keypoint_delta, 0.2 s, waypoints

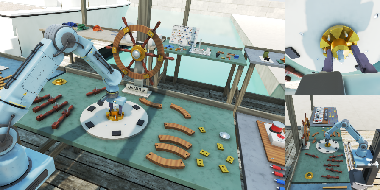R -124 599 908, 1 100 0, 94 -1 -34, 45. Base. Camera 651, 4 48 88, 100 -8 0

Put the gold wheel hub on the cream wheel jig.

R499497499495501502503501499 B500500500
